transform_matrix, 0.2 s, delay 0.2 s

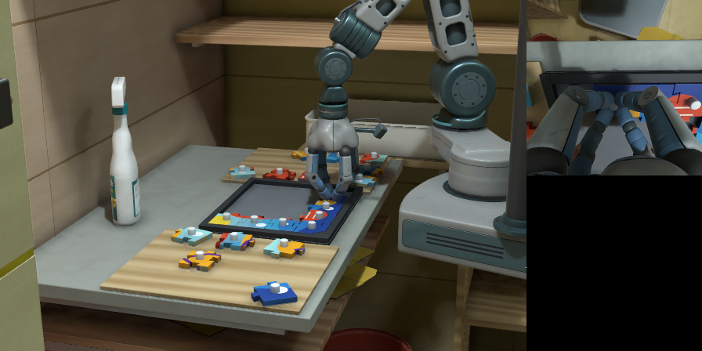R 372 28 37, 0 0 -100, 50 87 -1, 9, tips 0 -14 157, 13 0 157, 0 14 157, -15 0 157. Base. Camera -466 1528 614, 53 -79 -30, -83 -55 -2
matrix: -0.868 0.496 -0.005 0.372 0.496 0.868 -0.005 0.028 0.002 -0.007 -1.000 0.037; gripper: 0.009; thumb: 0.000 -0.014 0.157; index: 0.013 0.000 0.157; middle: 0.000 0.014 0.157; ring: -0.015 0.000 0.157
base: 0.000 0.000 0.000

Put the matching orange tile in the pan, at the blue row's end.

matrix: -0.868 0.496 -0.005 0.371 0.496 0.868 -0.005 0.028 0.002 -0.006 -1.000 0.036; gripper: 0.012; thumb: 0.000 -0.016 0.157; index: 0.015 0.000 0.157; middle: 0.000 0.016 0.157; ring: -0.017 0.000 0.157
